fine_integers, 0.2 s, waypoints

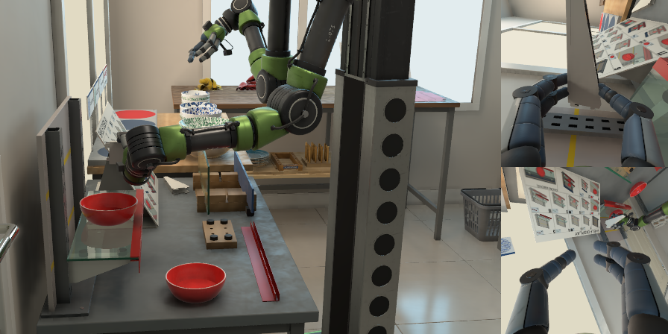R 275 -431 365, 64 55 -53, -46 83 31, 25, tips 0 -22 145, 12 21 146, -12 20 146. L 554 21 190, 7 -100 2, 0 -2 -100, 36, tips 0 25 144, 12 -28 146, -12 -29 146. Base. Camera 730 1550 591, -30 -91 -28, -95 30 2
27458,-43110,36492,-3734,21707,6255,2510,0,-2154,14522,1151,2099,14630,-1152,2035,14606,55399,2119,19031,-831,21659,-22093,3621,0,2469,14392,1151,-2779,14622,-1152,-2944,14602,0,0,0

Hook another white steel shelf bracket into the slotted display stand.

27458,-43125,36485,-3736,21706,6256,2526,0,-2169,14528,1152,2109,14625,-1151,2045,14601,58065,2654,19543,-2278,21139,-22678,2147,0,46,13480,1151,-334,13823,-1151,-686,13904,-4,-13,-3
